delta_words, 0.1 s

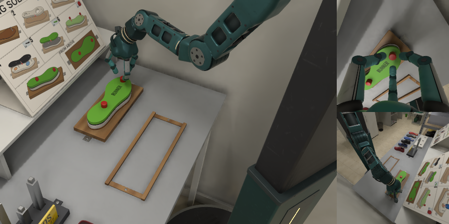R -99 837 1029, -4 100 3, 98 4 -21, 35, tips 0 -26 152, 22 13 152, -22 13 153. Base. Camera 934, 5 71 71, 100 -8 0

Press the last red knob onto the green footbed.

R right 2 up 22 near 1 tipaway 5 ccw 5 tipleft 5 open 1t500500500i500500500m500499499 B500500500
